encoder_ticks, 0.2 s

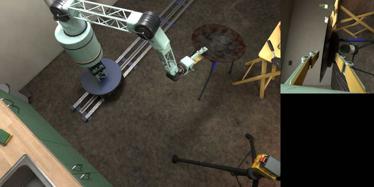R joints 64 81 81 -68 -76 -73, 737 -746 760, 99 2 -12, -12 0 -99, 76. Torso joints 148. Base. Camera -124 -1192 1981, 18 37 -91, 78 -61 -10
2773,2969,2966,1272,1188,1220,76,148,0,0,2048

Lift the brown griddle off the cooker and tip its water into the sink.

2757,2987,2939,1297,1177,1224,76,148,0,0,2048
